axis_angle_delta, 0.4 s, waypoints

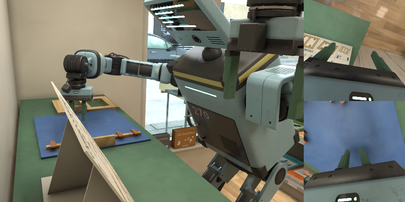R 543 -273 62, 0 1 -100, 90 -43 0, 30. L 434 441 295, 0 0 -100, 0 100 0, 110. Base. Camera 773 693 388, -49 -84 -25, -87 49 4

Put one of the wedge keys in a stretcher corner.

right position: 5.5 15.5 -1.0; rotation: 0.00 -0.01 1.00 22.9
left rotation: -0.90 -0.41 0.14 0.1
base: 0.0 0.0 0.0
